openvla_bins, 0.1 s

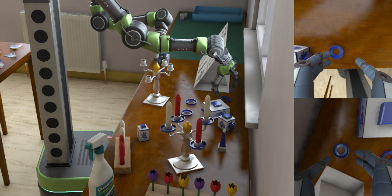R 352 -34 1780, 0 88 47, -91 19 -36, 59, tips 0 -39 145, 12 37 146, -12 38 146. L 63 -179 2025, 0 88 47, -32 44 -84, 60, tips 0 39 146, 12 -38 146, -12 -38 147. Base. Camera 1578, 0 -88 -47

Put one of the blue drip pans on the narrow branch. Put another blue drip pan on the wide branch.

129 128 127 128 128 128 120 128 128 128 128 128 128 128 128 128 129 129 133 128 122 125 122 128 128 128 128 128 128 128 128 128 128 128 128
